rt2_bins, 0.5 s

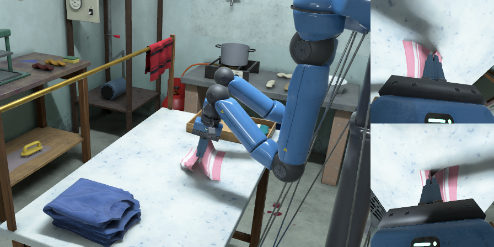R 448 -89 99, 18 3 -98, -96 -21 -18, 2. L 403 127 99, 20 3 -98, 96 21 20, 2. Base. Camera -28 1345 759, 35 -85 -39, -92 -39 5

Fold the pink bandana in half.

0 164 146 153 136 103 154 255 142 139 154 136 102 155 255 128 128 128
